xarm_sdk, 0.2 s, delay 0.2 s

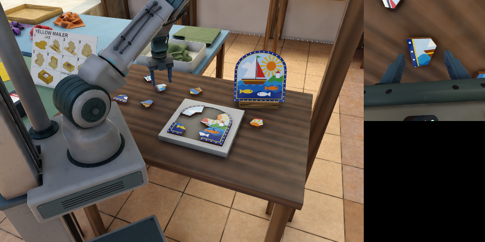R 417 425 44, 0 0 -100, 99 -10 0, 67. Base. Camera 65 -648 690, 30 73 -62, 91 -41 -3
arm.set_servo_cartesian([416.9, 424.8, 44.4, -179.9, 0.0, 84.0])
arm.set_gripper_position(519)
base.move(0.0, 0.0, 0.0)

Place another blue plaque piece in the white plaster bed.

arm.set_servo_cartesian([416.3, 430.8, 33.2, -179.9, 0.0, 87.5])
base.move(0.1, 0.0, 0.0)
